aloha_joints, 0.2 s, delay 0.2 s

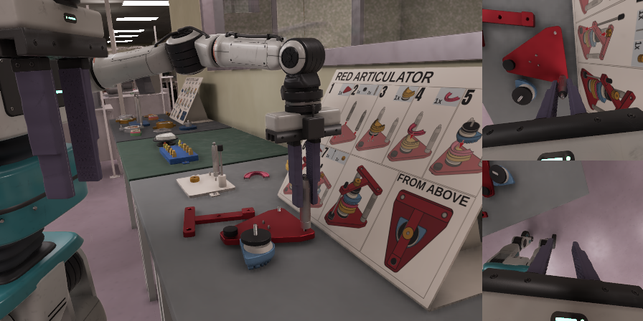R joints -27 122 50 120 123 -91 52, 345 -275 1138, 0 0 -100, -3 -100 0, 43. L joints 100 0 -111 43 112 -83 156, 595 42 988, 0 0 -100, 90 44 0, 20. Torso joints 405. Base. Camera 557 -610 1238, -11 96 -25, 99 10 -7
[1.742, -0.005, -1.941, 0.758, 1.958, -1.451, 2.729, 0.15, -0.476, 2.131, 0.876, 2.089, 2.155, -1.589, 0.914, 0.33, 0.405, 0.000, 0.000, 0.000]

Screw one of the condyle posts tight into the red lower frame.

[1.732, -0.006, -1.941, 0.755, 1.952, -1.444, 2.728, 0.12, -0.477, 2.131, 0.876, 2.088, 2.155, -1.589, 0.914, 0.33, 0.405, 0.000, 0.000, 0.000]
